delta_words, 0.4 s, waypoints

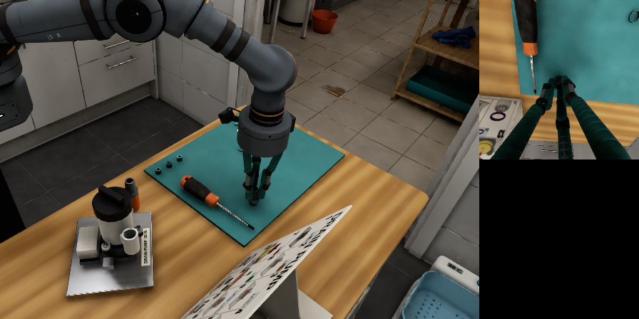R 85 622 615, 0 100 0, -14 0 99, 17. Base. Camera 672, 5 65 75, 100 -8 0

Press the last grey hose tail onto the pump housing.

R left 3 up 25 near 3 cw 1 close 3
